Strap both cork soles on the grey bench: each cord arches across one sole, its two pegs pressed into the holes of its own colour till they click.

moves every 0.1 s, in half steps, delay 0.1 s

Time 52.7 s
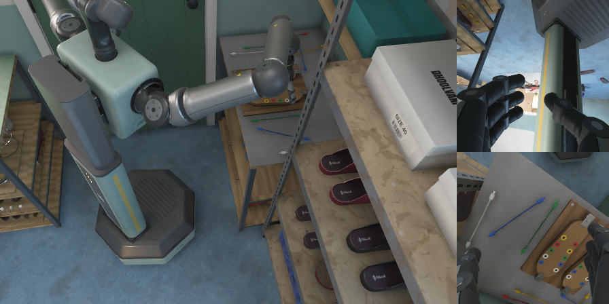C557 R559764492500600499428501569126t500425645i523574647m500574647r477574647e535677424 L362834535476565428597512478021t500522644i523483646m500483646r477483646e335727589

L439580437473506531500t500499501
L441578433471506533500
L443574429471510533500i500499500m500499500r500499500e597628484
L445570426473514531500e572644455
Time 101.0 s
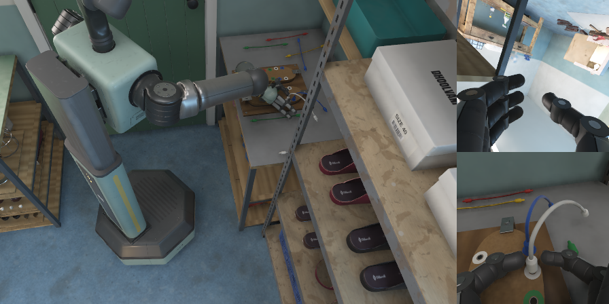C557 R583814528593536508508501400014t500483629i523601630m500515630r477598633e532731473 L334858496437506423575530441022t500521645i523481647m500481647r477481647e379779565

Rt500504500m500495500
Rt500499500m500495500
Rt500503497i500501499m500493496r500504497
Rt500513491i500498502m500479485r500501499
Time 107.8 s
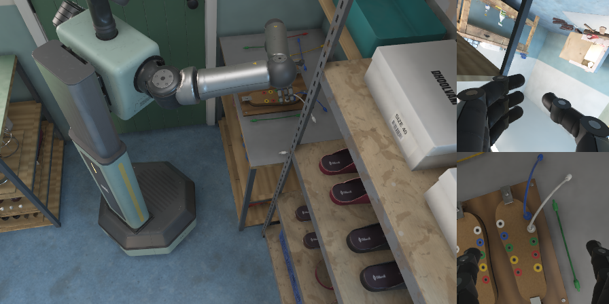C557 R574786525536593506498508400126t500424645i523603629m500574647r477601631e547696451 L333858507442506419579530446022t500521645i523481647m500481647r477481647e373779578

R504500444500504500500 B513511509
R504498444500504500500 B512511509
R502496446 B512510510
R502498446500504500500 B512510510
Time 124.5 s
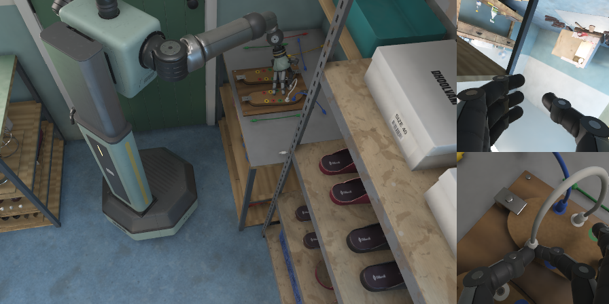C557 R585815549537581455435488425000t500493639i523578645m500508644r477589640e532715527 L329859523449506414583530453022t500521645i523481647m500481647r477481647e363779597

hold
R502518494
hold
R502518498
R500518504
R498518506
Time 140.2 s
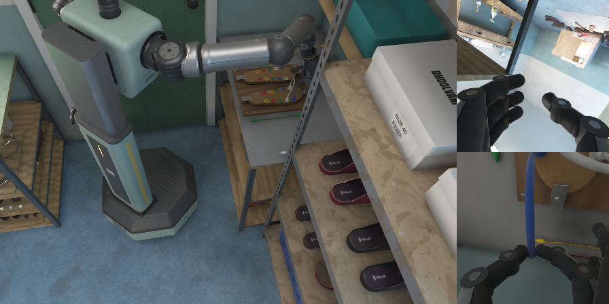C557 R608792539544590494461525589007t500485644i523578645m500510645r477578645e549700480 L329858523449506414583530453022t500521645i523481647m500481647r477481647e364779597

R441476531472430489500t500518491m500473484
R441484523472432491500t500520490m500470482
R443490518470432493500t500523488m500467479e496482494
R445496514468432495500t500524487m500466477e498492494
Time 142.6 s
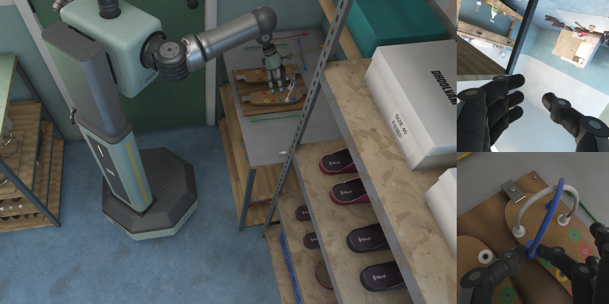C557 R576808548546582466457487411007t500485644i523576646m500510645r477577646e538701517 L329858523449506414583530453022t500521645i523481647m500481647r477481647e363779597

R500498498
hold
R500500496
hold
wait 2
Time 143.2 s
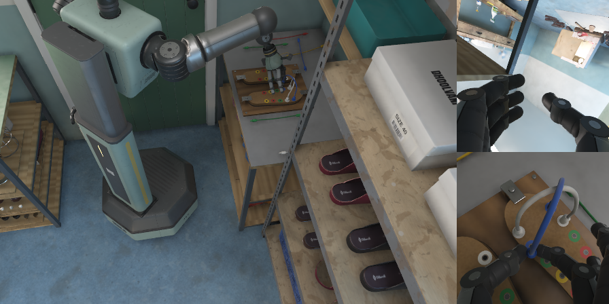C557 R576808547546582466457487411007t500485644i523577645m500510645r477577646e538701517 L329858523449506414583530453022t500521645i523481647m500481647r477481647e363779597

R500498498t500514494i500501500m500479489r500501499
R502502496t500515494m500478489
R504506492m500478488
R506506492502500500500
R506506492
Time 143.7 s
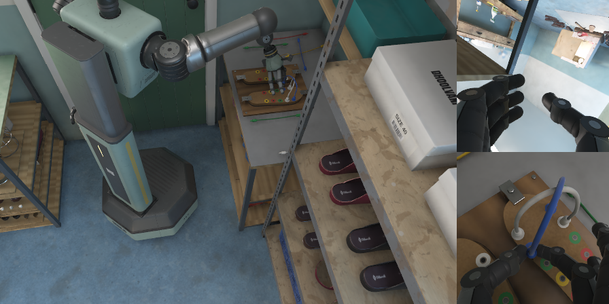C557 R577809547546582466457487411007t500485644i523578645m500510645r477577645e539702516 L329858523449506414583530453022t500521645i523481647m500481647r477481647e363779597

R504506492
R502508496
R500508498
R498508498
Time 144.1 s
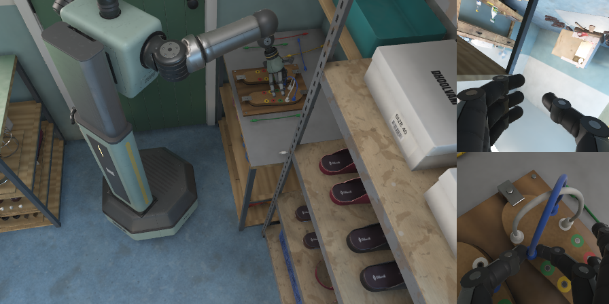C557 R578811546546582466457487411007t500485644i523578645m500510645r477578645e539703516 L329858523449506414583530453022t500521645i523481647m500481647r477481647e363779597

R498508498
R498508498
R498508498
R498510498t500516493m500477488
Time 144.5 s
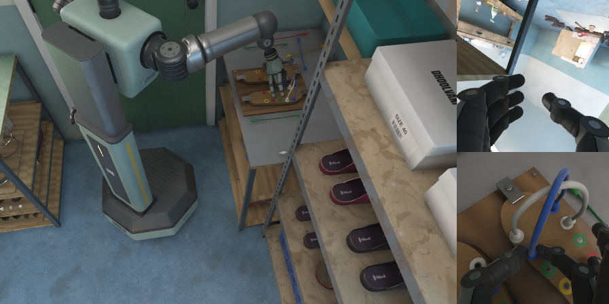C557 R578813546546582466457487411007t500485644i523578645m500509645r477578645e539705516 L329858523449506414583530453022t500521645i523481647m500481647r477481647e363779597

R500510498t500519491m500472484
Rt500523489m500468480
Rt500526486m500464475
Rt500529483m500460470
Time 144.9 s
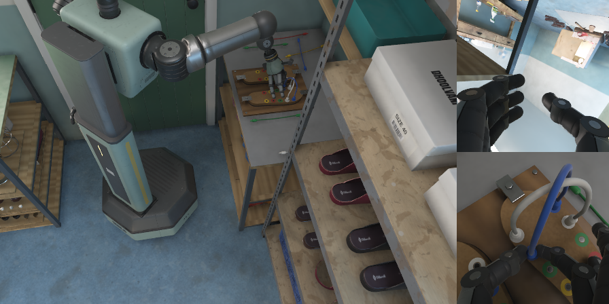C557 R578814546546582466457487411006t500486644i523578645m500509645r477578645e539705516 L329858523449506414583530453022t500521645i523481647m500481647r477481647e363779597

Rt500531481m500456465
R498506498t500535476m500452457
R498510498t500536475m500451454
R498514498m500450453
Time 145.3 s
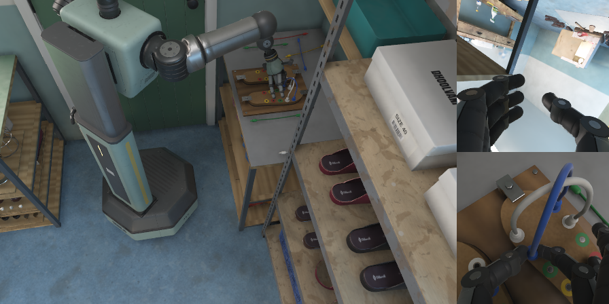C557 R578814546546582466457487411005t500487643i523578645m500510645r477578645e539705517 L329858523449506414583530453022t500521645i523481647m500481647r477481647e363779597

R498516498
R498518498
R498518496
Rm500450455
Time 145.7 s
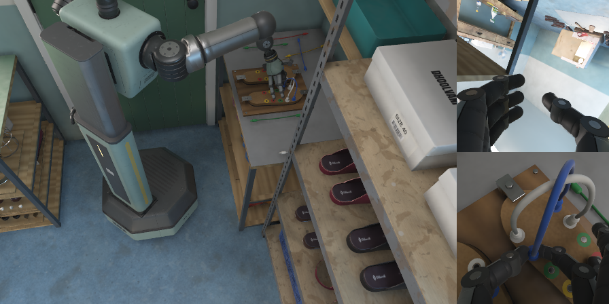C557 R578815546547582466457488411005t500488642i523578645m500510645r477578645e539706517 L329858523449507414583530453022t500521645i523481647m500481647r477481647e364779597

hold
hold
R496508496
R496498496t500528483m500458469
Rt500510496m500483493
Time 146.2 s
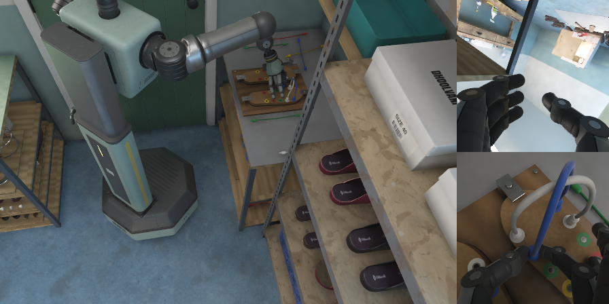C557 R578815546546582466457488411005t500488642i523578645m500510645r477578645e539706516 L329858523449506414583530453022t500521645i523481647m500481647r477481647e364779597

R498496498500500500500t500500499m500500501
R496488498t500499500
R496480498m500500499
R496482498
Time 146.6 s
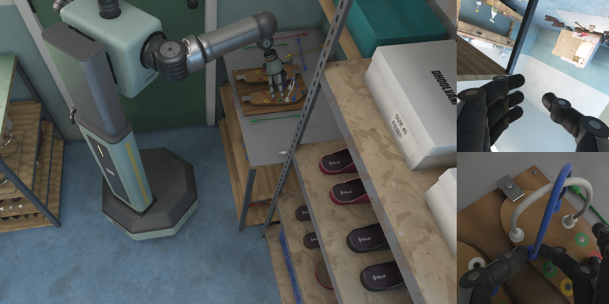C557 R578813546546582466457488411010t500485643i523578645m500513646r477578645e539704516 L329858523449506414583530453022t500521645i523481647m500481647r477481647e363779597

hold
hold
Rt500496502i500525484m500502502r500525484
Rm500499502
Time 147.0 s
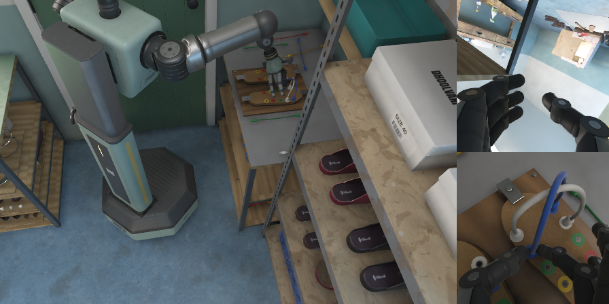C557 R578812546546582466457488411009t500485643i523582643m500512645r477581643e539704516 L329858523449506414583530453022t500521645i523481647m500481647r477481647e363779597

Rt500496502
Rm500496500
Rm500495500
Rm500494500
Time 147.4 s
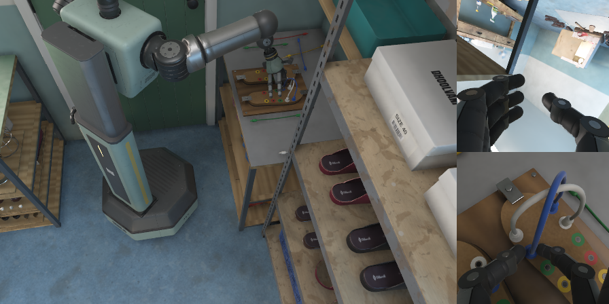C557 R578812546546582466457487411011t500482645i523602630m500510647r477602629e539704516 L329858523449506414583530453022t500521645i523481647m500481647r477481647e363779597

Rt500508497i500499500m500488494r500499501
Rt500524488i500497502m500466477r500496504
Rt500536478i500494505m500454458r500494505
Rt500539473i500494505m500451450r500494505
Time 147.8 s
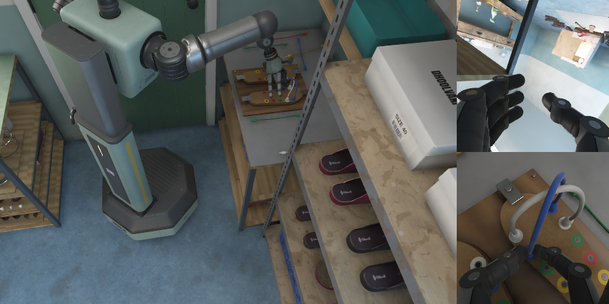C557 R578812546546582466457488411002t500486643i523600631m500505645r477600632e539704515 L329858523449506414583530453022t500521645i523481647m500481647r477481647e363779597

Rt500537474i500494505m500452452r500494505
Ri500494505r500494505
Rt500536475i500493505r500493505
Ri500493504
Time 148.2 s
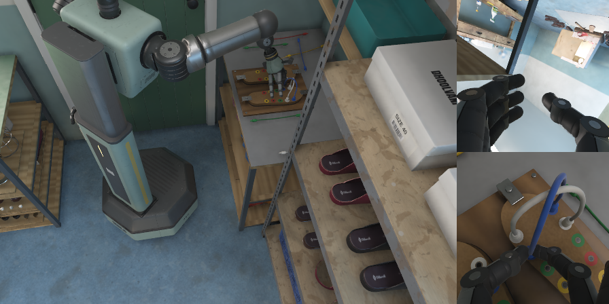C557 R578812546546582466457488411001t500487643i523593637m500506644r477593637e539704515 L329858523449506414583530453022t500521645i523481647m500481647r477481647e363779597

Ri500495503
Ri500494503r500496503
R498502500i500493504r500495503
R500506498
R500512498i500494503r500499500
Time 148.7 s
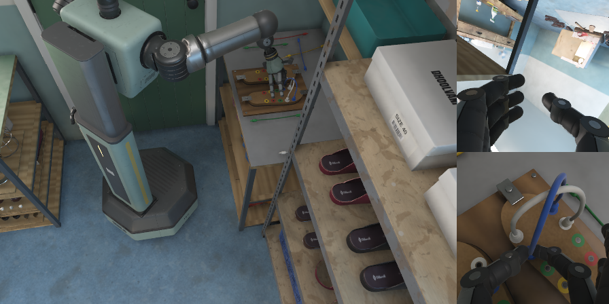C557 R578812546546582466457488411001t500487643i523585642m500506644r477588641e539704516 L329858523449506414583530453022t500521645i523481647m500481647r477481647e363779597

R498518498r500499500
R498522498i500497501r500498501
R498524500i500498501r500496502
hold
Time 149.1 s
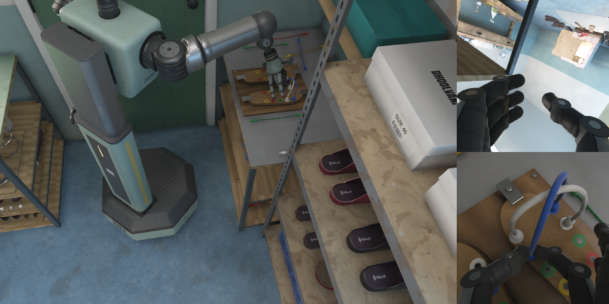C557 R578813546547582466457488411001t500487642i523579645m500506644r477584643e539705516 L329858523449507414583530453022t500521645i523481647m500481647r477481647e364779597

hold
Ri500499500m500451453r500497501
R498524498
R498522498t500535476m500452454
R498512498t500527484i500507497m500460469r500506497
R498502498t500510496i500514492m500485492r500514492
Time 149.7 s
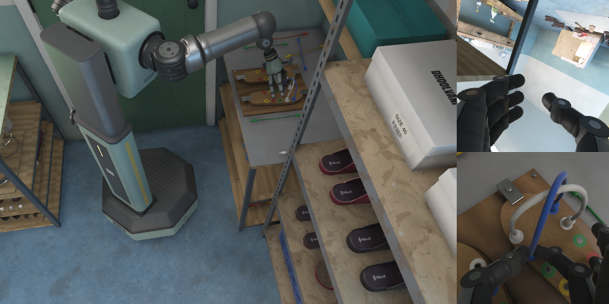C557 R578813546547581466457488411001t500487642i523577645m500506644r477579645e539705516 L329859523449506414583530453022t500521645i523481647m500481647r477481647e364779597

R498500498t500497502i500519489m500507502r500522486
R498498500t500496502i500514491m500509502r500518487
R490482504502496504500t500492503i500512492m500513502
R482462507504490508500t500492502i500508493m500512501r500504496
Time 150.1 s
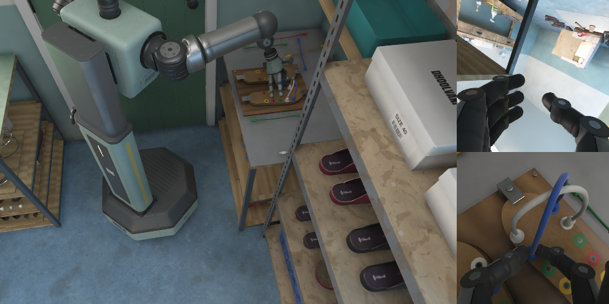C557 R578812546546582466457488411007t500486644i523594636m500511646r477599633e539704516 L329858523449506414583530453022t500521645i523481647m500481647r477481647e363779597

R478436499507480516500t500495501i500506495m500505501r500504496e516438447
R477422487513472525500t500499500r500504496
R481420471519466527500m500498500
R488428459523464527500
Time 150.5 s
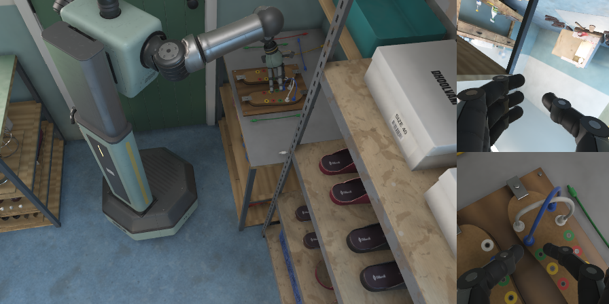C557 R573799546539590480474490404023t500479645i523602629m500520647r477599633e545690495 L329858523449506414583530453022t500521645i523481647m500481647r477481647e363779597

R492438460521468523500e518490353
R493452466517476517500e509514382
R497464476512482511500r500504496e504518418
R497476484508488506500e498506450
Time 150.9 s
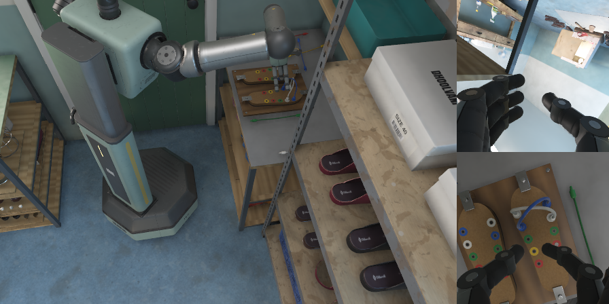C557 R571786538527596501497502400021t500480645i523603629m500519647r477598633e547690468 L329858522449506414583530453022t500521645i523481647m500481647r477481647e363779597

R496488492e499502478
hold
Rr500504496
R498498500500500500500
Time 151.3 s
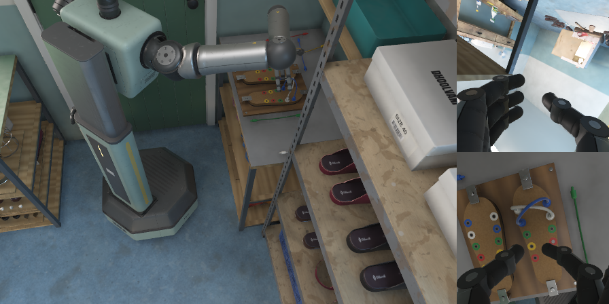C557 R571784537525597504500504400021t500480645i523603629m500519647r477598633e547691465 L329858523449506414583530453022t500521645i523481647m500481647r477481647e364779597

hold
R496498502 B500500499
R496498506r500504496 B500500498
R495498512500498500500 B500499496
R493498516 B499499494
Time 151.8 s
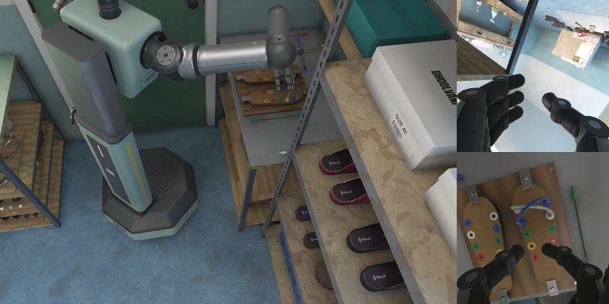C557 R571784537525597504500504400021t500480645i523603629m500519647r477598633e547690465 L330858523448506415583530452022t500521645i523481647m500481647r477481647e364779597

R493498520500496500500 B499498492
R491498524500496500500r500504496 B499498491
R489498528500496500500 B499498489
R487498531500494500500 B499498488
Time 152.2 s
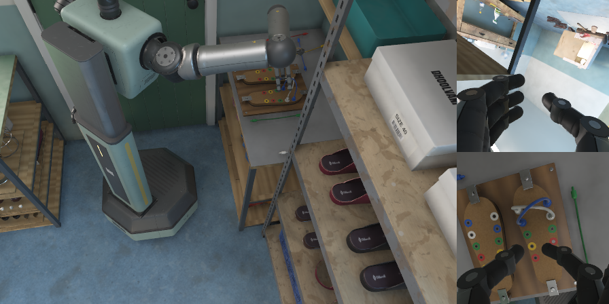C557 R571784537524597504500504400021t500480645i523603629m500519647r477597634e547689466 L331858524446506416581530450022t500521645i523481647m500481647r477481647e367779597

R486496537500494500500 B499498486
R486498541500494500500 B498497485
R484498541500494500500r500504497 B498497484
R484498543502494500500 B498497483
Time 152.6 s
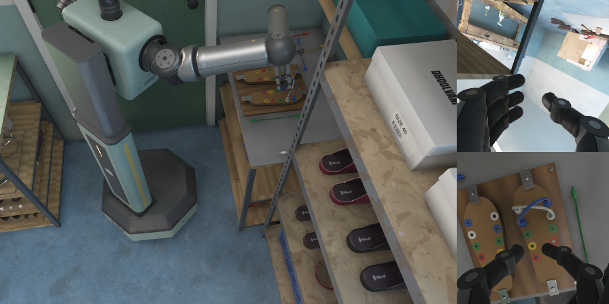C557 R571784538524597504501504400021t500480645i523603629m500519647r477597634e546688466 L333858526443506418579530447022t500521645i523481647m500481647r477481647e373779598

R484498549502492498500 B498497481
R480498553500492498500r500504496 B498497480
R480496553500492500500e494490556 B499496479
R480498557500490500500r500504497 B498496478
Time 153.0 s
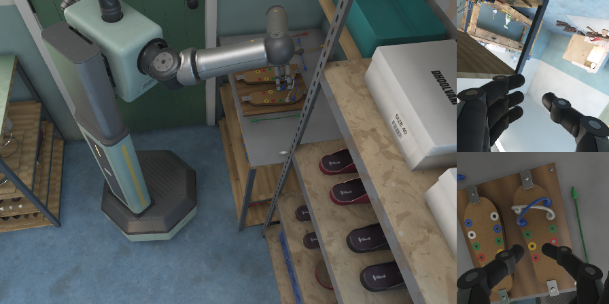C557 R571784538525597504500504400021t500480645i523603629m500519647r477600632e545686467 L335858529438506422576530442022t500521645i523481647m500481647r477481647e379779598

R481498559500490500500 B498496477
R479498559500490500500 B498496477
R477496561502490500500r500501499 B498496477
R477498563502490500500 B497496477
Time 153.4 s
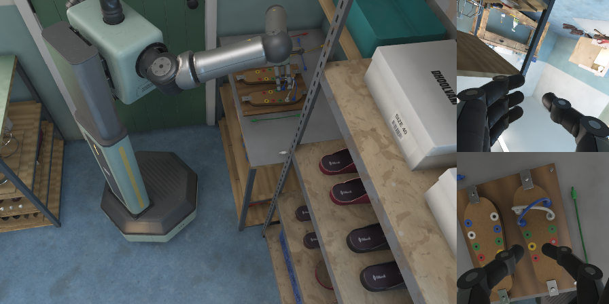C557 R571784538524597504501504400021t500480645i523603629m500519647r477603629e542686467 L339858532433506426572530437022t500521645i523481647m500481647r477481647e388779598

R477498563500490500500 B497496475
R477498561500490500500 B498496475
R477498563500492500500 B498496476
R479498563500492500500 B498495476
